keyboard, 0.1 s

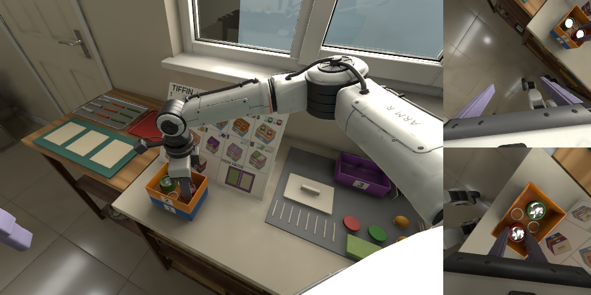R -101 502 340, 0 100 0, -9 0 100, 42. L -348 290 83, 0 100 0, 91 0 41, 128. Base. Head -24 44. Camera 585, 0 70 72, 100 0 0

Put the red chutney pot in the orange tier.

R> f3 z15
